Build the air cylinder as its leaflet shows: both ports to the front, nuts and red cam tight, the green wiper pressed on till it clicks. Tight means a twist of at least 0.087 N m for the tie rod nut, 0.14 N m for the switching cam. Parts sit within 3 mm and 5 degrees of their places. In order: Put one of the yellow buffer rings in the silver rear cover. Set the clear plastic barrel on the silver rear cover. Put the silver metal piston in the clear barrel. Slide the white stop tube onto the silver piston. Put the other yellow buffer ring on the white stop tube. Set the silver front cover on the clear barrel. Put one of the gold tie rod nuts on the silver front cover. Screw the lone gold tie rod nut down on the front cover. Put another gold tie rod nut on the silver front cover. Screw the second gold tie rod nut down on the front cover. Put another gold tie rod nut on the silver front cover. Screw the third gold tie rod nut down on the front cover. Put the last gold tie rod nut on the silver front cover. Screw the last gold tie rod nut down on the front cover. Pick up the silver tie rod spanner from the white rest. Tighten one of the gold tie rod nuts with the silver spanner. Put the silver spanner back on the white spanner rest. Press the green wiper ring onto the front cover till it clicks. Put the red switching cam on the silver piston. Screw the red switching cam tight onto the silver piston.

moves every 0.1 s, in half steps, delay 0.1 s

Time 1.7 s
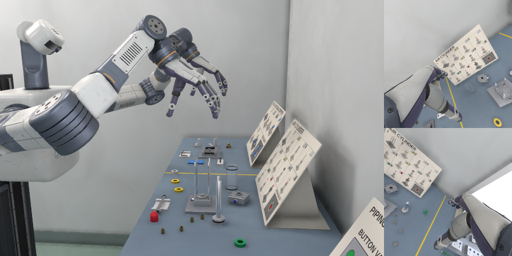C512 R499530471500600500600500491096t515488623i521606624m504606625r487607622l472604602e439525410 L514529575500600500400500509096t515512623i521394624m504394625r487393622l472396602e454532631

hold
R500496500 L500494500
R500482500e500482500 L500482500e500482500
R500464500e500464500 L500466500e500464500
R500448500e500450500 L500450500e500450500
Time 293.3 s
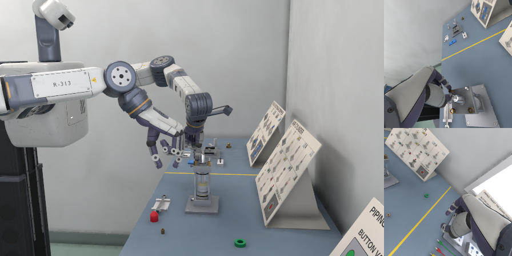C512 R484556445500600500600500509012t515528624i516566626m507544574r490540566l478539560e386514407 L502580542500600500520500402001t515465624i516442626m506457574r491460566l479461560e473509587

L500500500500578500500t501490496i502512496m500500497r500500497
L498500501500602500500i502511496m500500497l501500497
L500498500500610500500t501489497m500500497r499500497
L500498500500612500500m500500497l501500498
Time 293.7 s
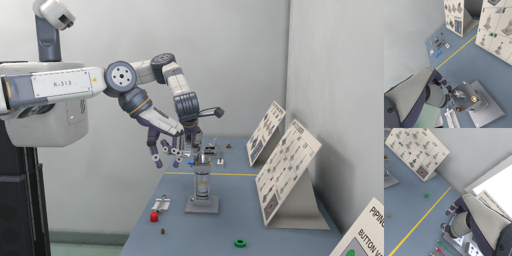C512 R484556445500600500600500509012t515528624i516566626m507544574r490540566l478539560e386514407 L502580543500600500466500406000t516465624i516444625m506456571r491460563l479460557e473504594

L500498500500612500500m500500497r500500497l500500498
L500498500500614500500
L500500500500614500500m500500497r500499497l500500498
L500498500497614499500e486484598
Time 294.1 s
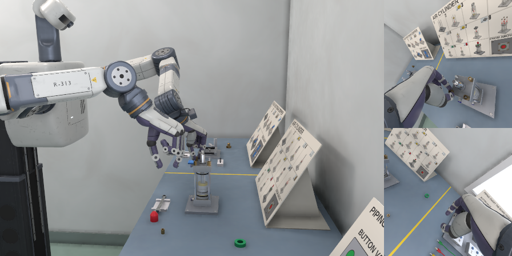C512 R484556445500600500600500509012t515528624i516566626m507544574r490540566l478539560e386514407 L502580542500600501416500445000t516464624i516444625m506456568r490460560l479460555e473500605

L500498500497612499500m500500497r500499497l500499498
L500498500498598501500
L500498500500572500500m500500497r500499498l500499498e486502562
L500498500499542498500
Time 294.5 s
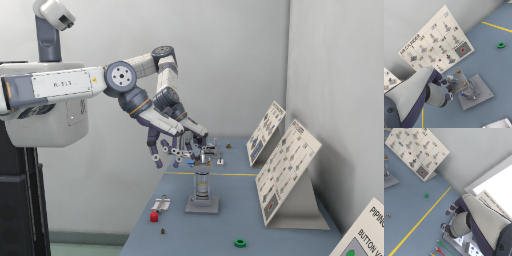C512 R484556446500600500600500509012t515528624i516566626m507544574r490540566l478539560e386514407 L502580542500600501402500520000t516464624i516443625m506456565r490459557l478459552e469499625

hold
L500498500498504501500m500499499r499498499l500499500
hold
hold
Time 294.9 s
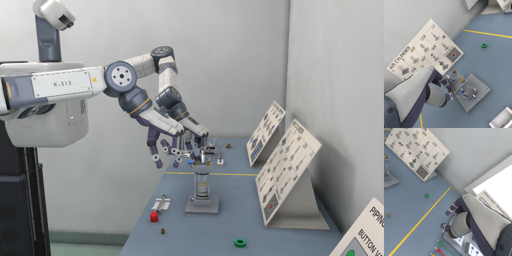C512 R484556445500600500600500508012t515528624i516566626m507544574r490540566l478539560e386514407 L502580542500600500406500533000t516464624i516443625m506455563r490457556l478458551e469499627

L500500500500496500500t500493497i501509497
L500500500500492500500t500498499i500503499
L499500498500482500500t500501500i500499500r500501500
L499500498500466500500t500503500i500497500e507496471
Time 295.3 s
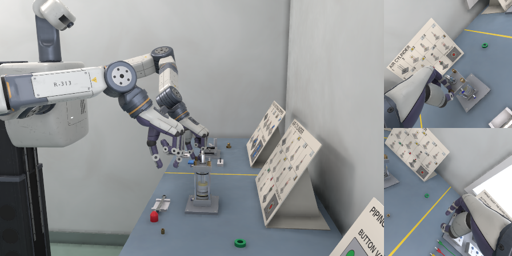C512 R484556445500600500600500509012t515528624i516566626m507544574r490540566l478539560e386514407 L502580542500600500405500530001t515465624i516443625m506455562r490457556l478458551e469499626

L499500498500436500500t500504500i499495500
L502500499500410500500e516500422
L502500499500394500500m500500502r500501502l500501501
L502500499501388502500t500501500i500498500m500502506r500501503l501502505e514514405
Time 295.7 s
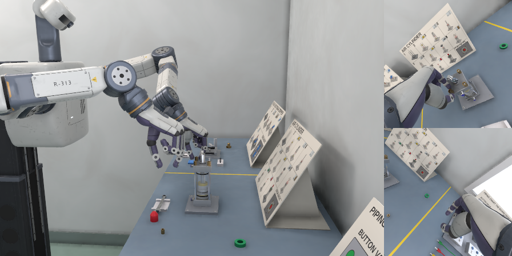C512 R484556446500600500600500509012t515528624i516566626m507544574r490540566l478539560e386514407 L502580542500600499400500495007t515468624i515439625m506455562r490458556l478458551e471499618

L500502500501386502500t500501500m500501505r500501507l500501503
L498500501503388501500m500501507r500501506l501501505e506524412
L498502501503388501500r500500504l501501504
L498500501503388501500m500500505r500500502
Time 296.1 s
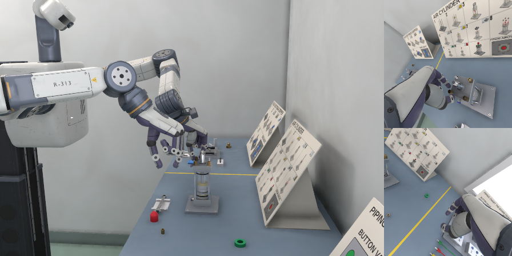C512 R484556445500600500600500508012t515528624i516566626m507544574r490540566l478539560e386514407 L502580542500600500436500423008t515469624i515436625m507457570r490459563l478460557e473504598

L498502501501388502500m500500502r500500502e499532441
L500500500500394500500m500500502l500500501
L500500500500416500500m500499501
L498500501500444500500t500496500i500505500r500500501e503532486
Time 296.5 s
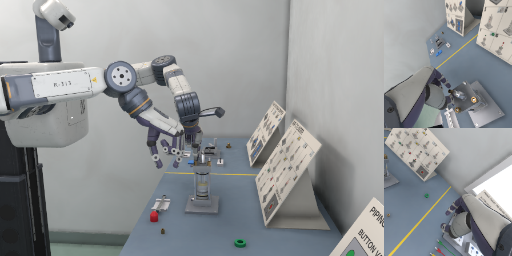C512 R484556445500600500600500508012t515528624i516566626m507544574r490540566l478539560e386514407 L502580542500600500494500400008t515470624i515436625m507457573r490459565l479461559e473509590

L497500499501470502500e498506487
L498500501500486500500i501505500e496480483
Lt500497500i501504500
L501500502500504500500
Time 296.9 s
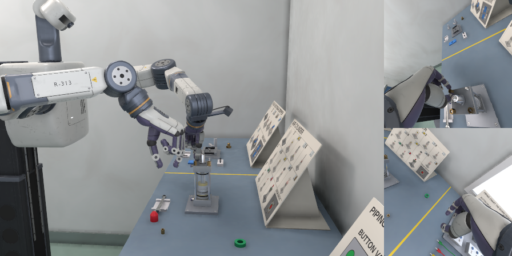C512 R484556446500600500600500509012t515528624i516566626m507544574r490540566l478539560e386514407 L502580542500600500522500402002t515466624i516442626m507456574r490459566l478461559e473509587

L500500500500518500500t500499500i500502499e503506508
L501500502500534500500t500496498i500506497m500500499r500500499l501500499
L500500500500564500500t501491497i502510496m500500497r500500497l501500497
L500500500500592500500t501490497i502510497
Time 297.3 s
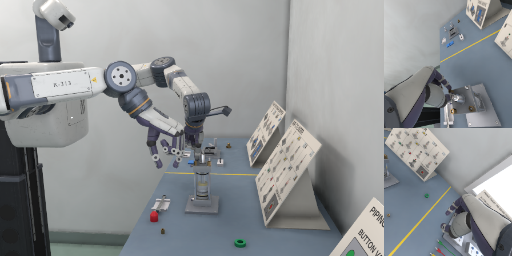C512 R484556445500600500600500509012t515528624i516566626m507544574r490540566l478539560e386514407 L502580542500600500508500400000t515465624i516443625m507456573r490459565l479461559e473509589

L500498500500608500500m500500497r500500497l501500497e499460546
L501498502500612500500m500500497r500500497
L501500502500614500500i501510496m500500497l500500498
L500500500500612500500m500500497r500500497l500500498
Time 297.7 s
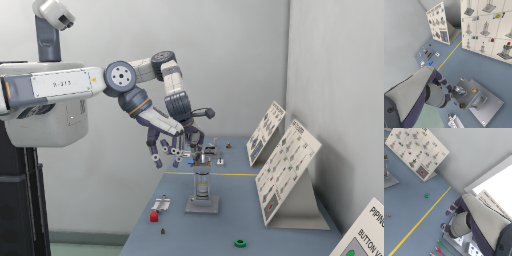C512 R484556445500600500600500509012t515528624i516566626m507544574r490540566l478539560e386514407 L502580542500600500441500419000t515464624i517444625m507456569r490460561l479461555e473502599

L500498500500612500500
L500498500498612501500m500500497r500499497l500499498e489480591
L500500500498612501500
L500500500497608499500m500500497r500499498l500499498
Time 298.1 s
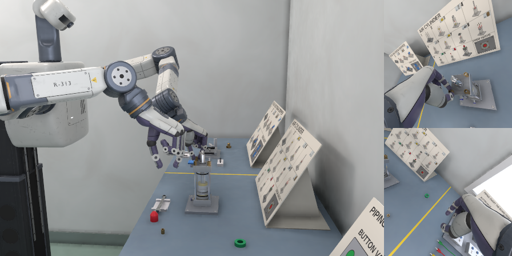C512 R484556445500600500600500509012t515528624i516566626m507544574r490540566l478539560e386514407 L502580542500600501402500480000t516465624i516444625m507456566r490459558l479460553e471498616

L500498500499586498500e483500576
L500498500499556498500t500493498i501507498r500499499
Lt500498499i501502499m500500501r500500501l500500501
L499500498498502501500t500501500i500499500
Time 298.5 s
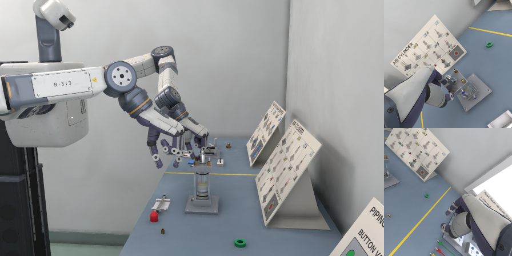C512 R484556446500600500600500509012t515528624i516566626m507544574r490540566l478539560e386514407 L502580542501600501405501530000t516464624i516443625m507456564r490458557l478459551e469498626

L499500498498484501500t500503500i500497500
L500500500498466501500t500504500i499497500
L502500499500436500500t500503500e513500448
L502500499501410502500i500498500m500500502r500501501l500500501e516500420
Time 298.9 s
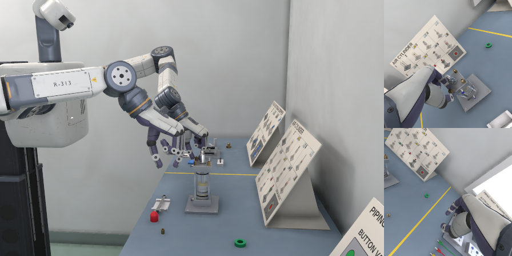C512 R484556446500600500600500509012t515528624i516566626m507544574r490540566l478539560e386514407 L502580542500600500402500522004t516467624i516440625m507456565r490459558l478459552e469499624

L501500497501394502500t500501500i500497500m500502504r500501504
L502500499500388500500m500502504r500501504l501503503e514514405
L500500500502386499500m500501504r500501503l501503504
L501500502503386501500r500500502e507528413
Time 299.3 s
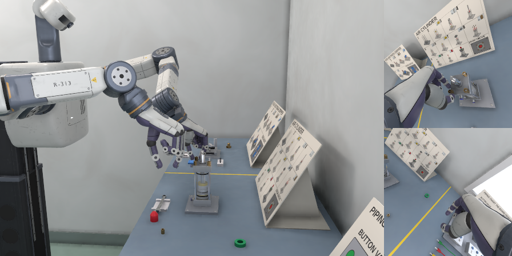C512 R484556445500600500600500508012t515528624i516566626m507544574r490540566l478539560e386514407 L502580542500600499412500452007t516469624i516437625m507458569r491460562l479461555e473501605

L498500501501386502500t499501500m499500502r500500502l500499504
L500502500501388502500m499500502r500500502e502536434
L498502501501388502500m500500502r500500502e500532438
L498500501503392501500
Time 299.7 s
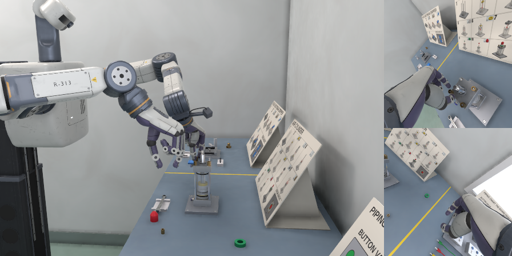C512 R484556445500600500600500508012t515528624i516566626m507544574r490540566l478539560e386514407 L502580542500600499459499409007t515470624i516437625m506458572r491460564l479461559e474506595

L497500499502416499500m500499502r499500501
L497500499500446500500t500497500i500504500
L499500498500472500500e498504489
L500500500500486500500t500497500i500504500e494478487
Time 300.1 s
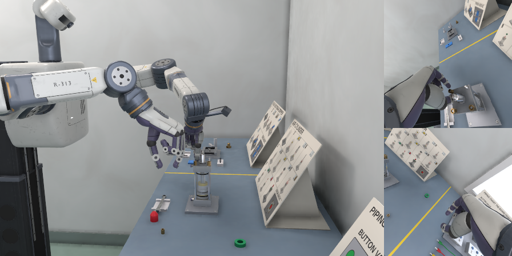C512 R484556445500600500600500509012t515528624i516566626m507544574r490540566l478539560e386514407 L502580542500600500516500401007t515469624i516437625m506457574r490460565l479461560e473512588

L500500500t500497500i500504500
L501498502500504500500
L498500501500518500500t500497500e504508509
L501500502500534500500t500501500
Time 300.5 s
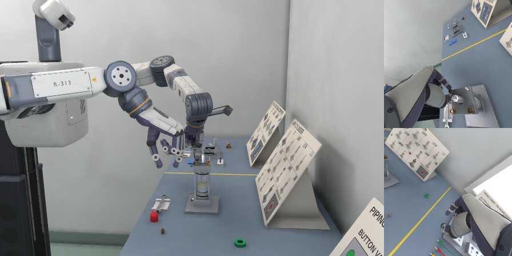C512 R484556445500600500600500508012t515528624i516566626m507544574r490540566l478539560e386514407 L502580542500600500520500402001t515466624i516442626m506457574r490460565l478461560e473509587

L500502500500564500500t501496499i501506498m500500499r500499500l500500499
L501500502500590500500t501492498i502510497m500500497r500499498l501500497
L498500501500608500500t501489497i502511496r500500497e499460546
L500500500500612500500t500490497m500500497r500500497l501499497
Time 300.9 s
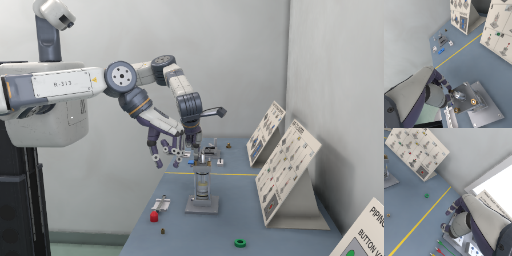C512 R484556445500600500600500509012t515528624i516566626m507544574r490540566l478539560e386514407 L502580543500600500475500403000t516465624i516444625m506457572r490460564l479461558e473505593

L500500500500614500500t500489497i501510497m500500497r500500497
L500500500500612500500m500500497r500500497l500500498
L500498500500612500500t501490497m500500497r500500497l500500498
L500500500498612501500
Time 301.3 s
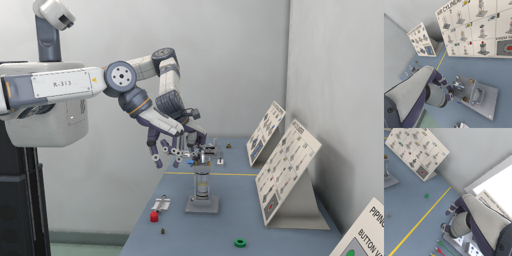C512 R484556445500600500600500509012t515528624i516566626m507544574r490540566l478539560e386514407 L502580542500600501422500438000t515464624i516444626m506456569r490460561l479460555e473501603

L501500502498612501500i502511496m500500497r500499497l500499498e484486599
L500500500498608501500
L500498500499586498500t501491497i502510496m500500497l500499498
L500500500499558498500
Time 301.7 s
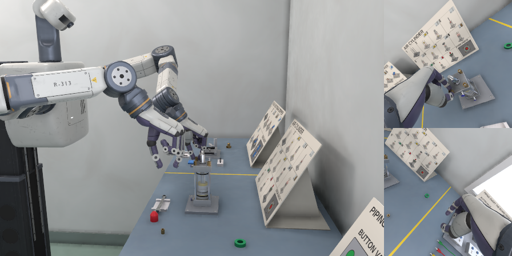C512 R484556446500600500600500509012t515528624i516566626m507544574r490540566l478539560e386514407 L502580542500600501400500506000t515464624i516444626m506456566r490459558l478459553e470498620

L500500500497528499500i502511496m500499498r500499499l500499499
L500498500498510501500
hold
Lt501491497r500499499
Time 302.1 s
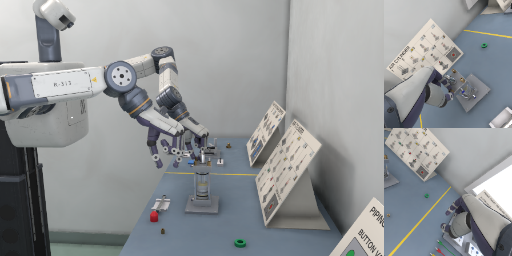C512 R484556445500600500600500508012t515528624i516566626m507544574r490540566l478539560e386514407 L502580542500600500406500533000t515464624i517443626m506455563r490458557l478458551e469499627

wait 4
L499498498
hold
hold
L500498500500498500500t501495498i501506498
L499498498500492500500t501500500i500499500
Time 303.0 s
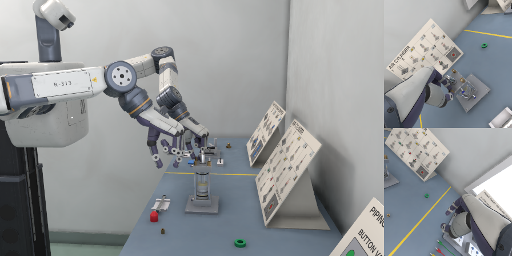C512 R484556445500600500600500509012t515528624i516566626m507544574r490540566l478539560e386514407 L502580542500600500405500532000t515464624i517444625m506455563r490458556l478458551e469499627

L499498498500482500500t500502500i500498500e503494483
L499500498500466500500t500504500i499496500
L500500500500438500500t500504500i499496500e511496445
L500502500501410502500i499496500m500500502r500501501l500501501
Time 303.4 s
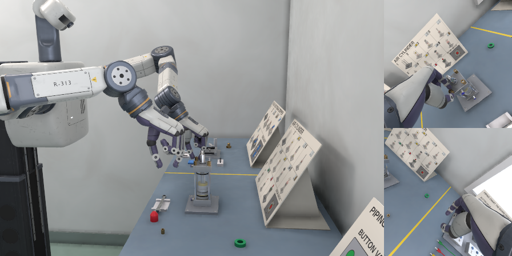C512 R484556446500600500600500508012t515528624i516566626m507544574r490540566l478539560e386514407 L502580542500600500401500511006t515468624i516440626m506455563r490458556l478458551e470499622

L500500500501392502500i499497500m500501505r500503503l500500503e516506405
L500502500503390501500m500501504r500502506l500501504
L500500500502388499500m500502505l501503504
L500502500502388499500m500502504r500500503l501502504e507530413
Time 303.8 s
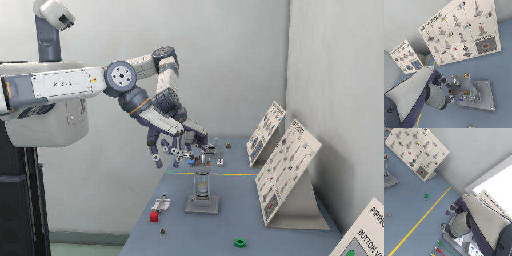C512 R484556445500600500600500508012t515528624i516566626m507544574r490540566l478539560e386514407 L502580542500600500413500451008t515469624i515436626m507456567r490460560l478459555e472500609

L500500500500388500500m500501504r500500502l501501504
L500500500501388502500r500500502
L498502501501388502500m500499502r500500502e499530441
L498502501501394502500r500500502
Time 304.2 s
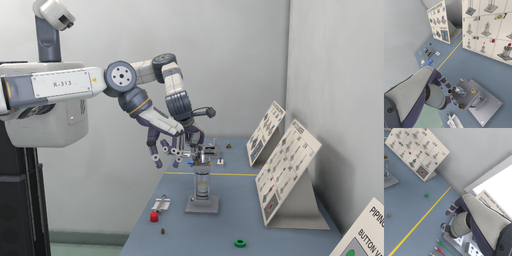C512 R484556445500600500600500508012t515528624i516566626m507544574r490540566l478539560e386514407 L502580542500600499469500405007t515469624i515436626m507458572r490460564l479461559e474506595

L498500501502418499500m500499502r500500502
L498500501501444502500t500496501i501506500
L498500501500470500500e499506488
L500500500500484500500t500495500i501506500e494480487
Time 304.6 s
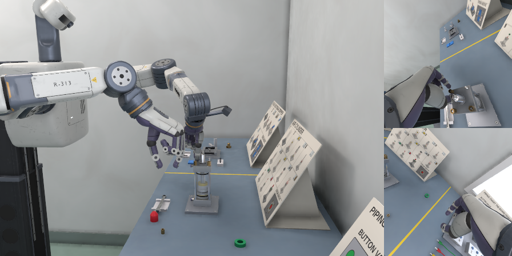C512 R484556445500600500600500509012t515528624i516566626m507544574r490540566l478539560e386514407 L502580542500600500520500402003t515467625i516441626m507457574r490460566l479461559e473512588

L500500500500496500500t500496499i500504499
L500498500500506500500t501492498i501507498m500500499r500499499l500500499
L500500500500518500500t501489496i502511496m500500497r500500497l501500497e502506511
L500500500500534500500t501489496i502512496
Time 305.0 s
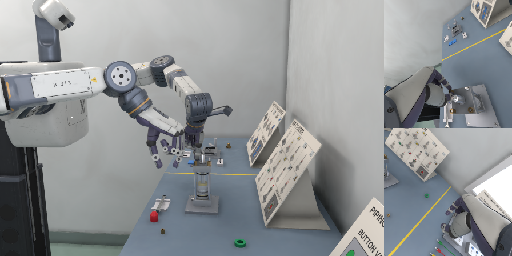C512 R484556445500600500600500509012t515528624i516566626m507544574r490540566l478539560e386514407 L502580542500600500518500402000t516464624i516443626m507457573r490460565l479461558e473509587

L501500502500564500500m500500497r500500497l501499497
L501498502500592500500m500500497r500500497
L500498500500608500500t501489497m500500497r500500497l500500498
L500500500500610500500m500500497r500500497l500500498
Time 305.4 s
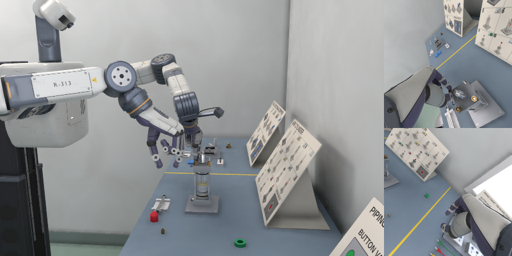C512 R484556445500600500600500509012t515528624i516566626m507544574r490540566l478539560e386514407 L502580542500600500475500403000t515464624i516444625m507457569r490460561l479460555e473507591

L500500500500612500500
L501500502500614500500m500500497r500499497l500499498
L501498502500614500500t500490497i501510496m500500497e493474587
L500498500498612501500t500491497m500500497l500499498
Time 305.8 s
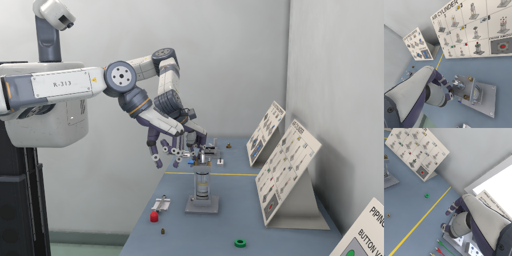C512 R484556445500600500600500509012t515528624i516566626m507544574r490540566l478539560e386514407 L502580542500600501411500454000t515464624i516444625m507457565r491459557l479460552e472500607

L500498500498612501500i501509497m500499498r499499499e485484596
L500500500497606499500t501491497l500499499
L500498500499584498500t501490497i502511496m500499499r499499499
L500498500499558498500t501492498i502509497e487500549
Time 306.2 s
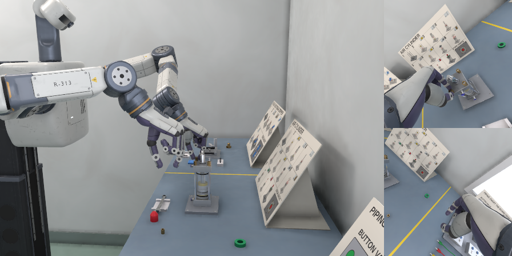C512 R484556446500600500600500509012t515528624i516566626m507544574r490540566l478539560e386514407 L502580542500600501401500514000t515464624i516443626m507456563r490459557l478459551e470498620

Lt500498499i500503499
L501500497498502501500t500502500i500499500m500501501r500500501l500501500
L499500498498482501500t499503500i499497500
L499500498498466501500t500505500i500495500
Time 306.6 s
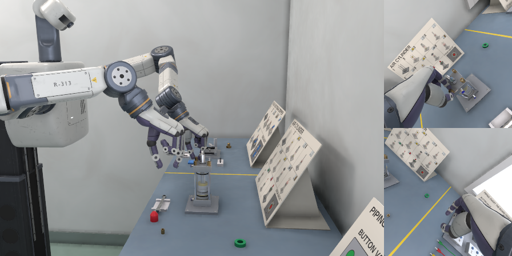C512 R484556445500600500600500509012t515528624i516566626m507544574r490540566l478539560e386514407 L502580542500600500405500530002t515465624i516442626m507456563r490458557l478459551e469498626

L500500500500438500500i499494500m500501503r500500502l501501503e512498446
L502500499501410502500i499496500m499501507r500501506
L502500499501392502500l501501506e517506402
L502502499501388502500m500500504r500500503
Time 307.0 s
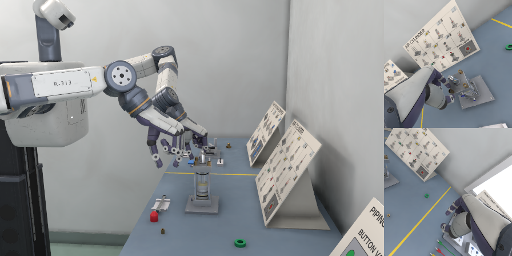C512 R484556445500600500600500509012t515528624i516566626m507544574r490540566l478539560e386514407 L502580542500600499403499478008t515470624i515436626m506457570r490459562l479460555e472499614

L500500500502386499500m500500502r500500502l500500504e510522407
L500502500502388499500m500500502r500500502l500500502
L500500500503386501500m500500502r500500502l500500502e503530421
L498502501501388502500r500500502
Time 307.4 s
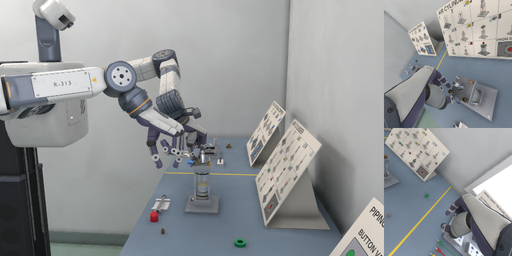C512 R484556445500600500600500508012t515528624i516566626m507544574r490540566l478539560e386514407 L502580542501600499436500423008t515470624i515436626m506458572r490459564l478461559e473503601

L498500501501388502500m500499502e499530441
L498500501501392502500
L500498500500416500500
L498500501500444500500t500495500i501506500
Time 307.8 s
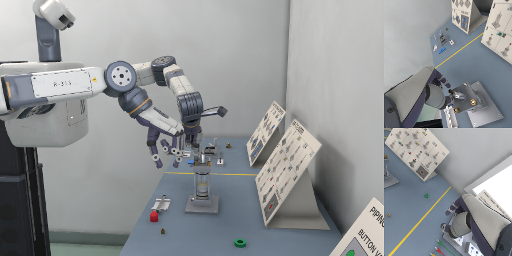C512 R484556445500600500600500508012t515528624i516566626m507544574r490540566l478539560e386514407 L502580542500600500509500400009t515470624i515436626m506457574r490459566l478461560e473510589

L498502501500472500500e500504486
L498502501501486502500i501507500e494482484
L500500500500498500500t500499500i500502499
L500498500500504500500t500496499i500505498m500500499r500500499l501500499
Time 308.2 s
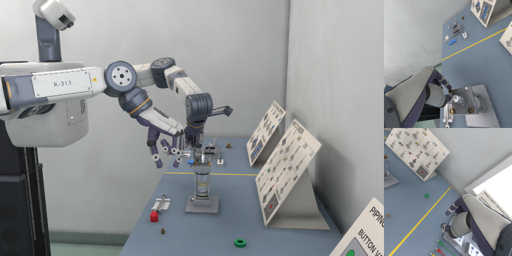C512 R484556446500600500600500509012t515528624i516566626m507544574r490540566l478539560e386514407 L502580542500600500522500402002t515466624i516442626m506457574r490459566l478461560e473510587

L500500500500518500500t501492497i502509496m500500497r500500497l501500497e502504511
L500500500500534500500t501490496i502511496
L500500500500564500500t501491497m500500497r500500497l501500497
L500498500499590498500m500500497r500500497
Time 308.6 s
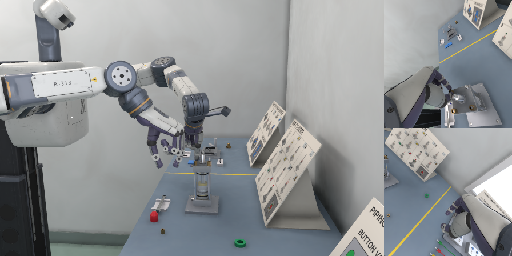C512 R484556446500600500600500509012t515528624i516566626m507544574r490540566l478539560e386514407 L502580542500600500507500400000t515464623i516444625m507456571r490459563l479461557e473509588

L500498500499608498500m500500497l500500498
L501498502500612500500m500500497r500500497l500500498
L501498502500614500500m500500497l500500498
L500498500500612500500
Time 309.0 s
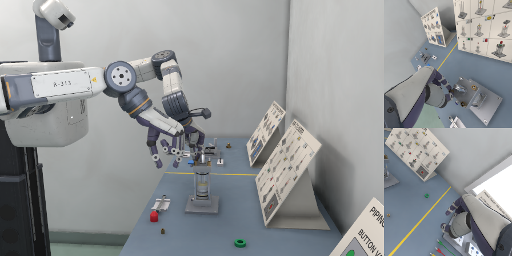C512 R484556445500600500600500509012t515528624i516566626m507544574r490540566l478539560e386514407 L502580543500600500434500425000t516464624i516444625m507456567r490460559l479461554e473502599

L500498500499612498500m500500497r500499498l500499498
L502498499500612500500e489482591
L500498500500614500500e484482595
L499498498500608500500t500491497m500499498r500499498l500499499
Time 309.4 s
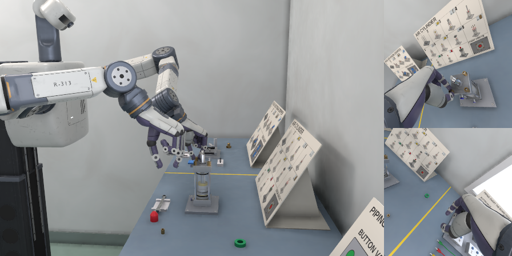C512 R484556446500600500600500509012t515528624i516566626m507544574r490540566l478539560e386514407 L502580543500600501401500489000t516464624i516444625m507456564r490459557l478460552e471499616

L499498498497584499500
L499498498497558499500
L499498498498530501500e492498524
L499498498500510500500
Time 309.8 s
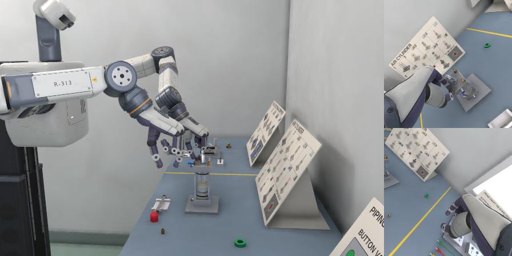C512 R484556446500600500600500509012t515528624i516566626m507544574r490540566l478539560e386514407 L502580542500600500405500532000t516464624i516443625m507455563r490458556l478459551e469499627

hold
hold
hold
L499498498500498500500t500496499i501505499
L499498498500494500500t499500500i500500501
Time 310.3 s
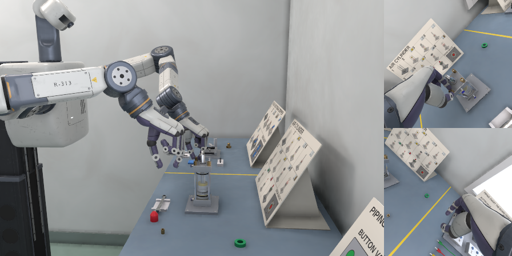C512 R484556446500600500600500509012t515528624i516566626m507544574r490540566l478539560e386514407 L502580542500600500405500532000t516464624i516443625m507455563r490458556l478459551e469498627

L499500498500482500500t500502500i500498500
L499500498500466500500t500504500i499497499
L499502498500436500500e513502448
L502500499500410500500t501501500i500498500e516500422
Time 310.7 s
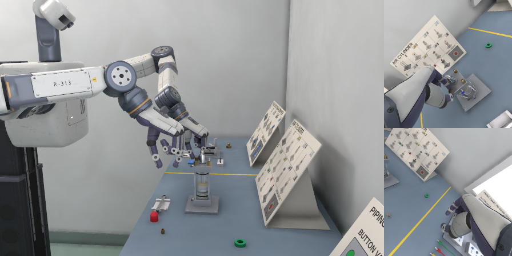C512 R484556445500600500600500508012t515528624i516566626m507544574r490540566l478539560e386514407 L502580542500600500402500522003t515466624i516441625m507455563r490458556l478459551e469499624

L502500499500394500500t500501500i500497500m500501504r500500503l500501502
L502500499501388502500r500501503l501502505e514514405
L500502500501388502500t499502500i499498500m500502505r500502507
L499500503503388501500m500500506r500501505e507526416
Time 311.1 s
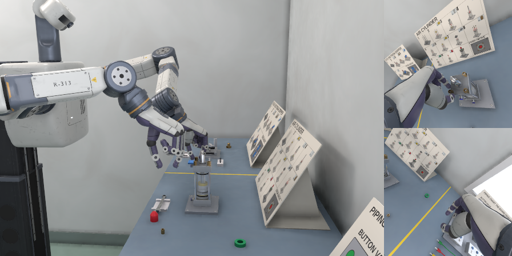C512 R484556445500600500600500508012t515528624i516566626m507544574r490540566l478539560e386514407 L502580542500600499413499452007t515469624i516437625m507456566r490459559l479460555e473501605

L499500503503386501500r500500504l500500502
L500500500503388501500m499499504r500500502l500500502e501534432
L500502500501388502500t500500501r500500502e498528439
L498500501500394500500m500500502r500500502l500500502
